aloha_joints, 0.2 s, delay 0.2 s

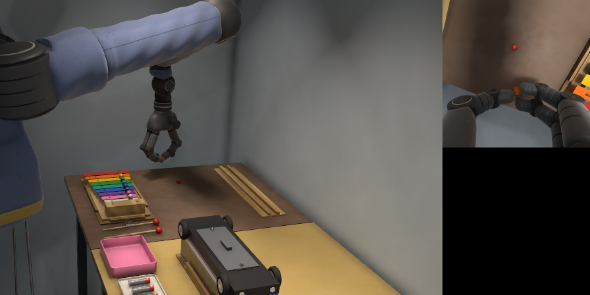R joints 102 6 -116 85 -66 14 -2, 800 106 60, 0 0 -100, -99 15 0, 3, tips 0 -14 158, 15 14 160, -15 9 159. Torso joints 651. Base. Camera -525 -1239 719, 74 60 -31, 65 -76 6
[1.783, 0.100, -2.030, 1.486, -1.150, 0.239, -0.034, 0.02, 0.000, -0.014, 0.158, 0.015, 0.014, 0.160, -0.015, 0.009, 0.159, 0.651, 0.000, 0.000, 0.000]

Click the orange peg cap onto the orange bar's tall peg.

[1.802, 0.109, -1.967, 1.721, -1.175, 0.173, 0.176, 0.00, 0.000, -0.013, 0.157, 0.015, 0.010, 0.158, -0.015, 0.009, 0.159, 0.651, 0.000, 0.000, 0.000]
